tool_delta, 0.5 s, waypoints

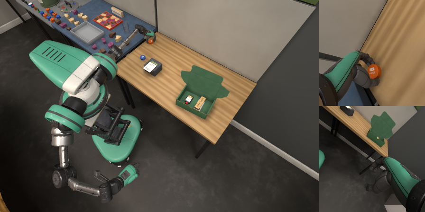R -189 973 118, 11 99 10, 64 -15 75, 47, tips 15 16 125, 23 78 125, 6 78 125, -10 40 66, -21 39 60. L -128 1107 1355, -8 99 14, -91 -1 -42, 47, tips 15 -13 125, 24 -75 126, 6 -75 126, -10 -40 66, -21 -39 60. Base. Camera 1124, -3 88 48, 100 4 0

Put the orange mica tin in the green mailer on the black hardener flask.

R500500500500500500501t500500500m500500500r500500500l500500500 L498500485500500500482t501482497i499509498m500509497r500500497l501500497 B500500500
